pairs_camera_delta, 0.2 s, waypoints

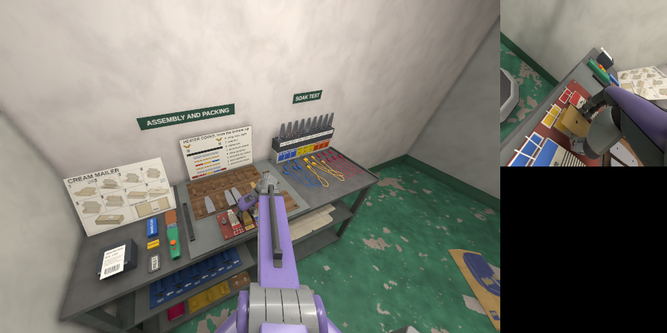R -24 253 900, -6 74 67, -92 22 -33, 39, tips 15 19 122, 24 73 123, 6 73 123, -8 31 76, -18 32 69. Base. Camera 1618, 0 -78 -62

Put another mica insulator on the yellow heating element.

position x=-1 y=+3 z=+2 rotation rx=-0.1 ry=-0.1 rz=-0.1 grip=-3 thumb thumb_x=-1 thumb_y=+3 thumb_z=+0 index index_x=+0 index_y=-1 index_z=+0 middle middle_x=+0 middle_y=+0 middle_z=+0 ring ring_x=+0 ring_y=+0 ring_z=-1 little little_x=+1 little_y=+0 little_z=+0 | base forward=+0 left=+0 turn_left=+0.0
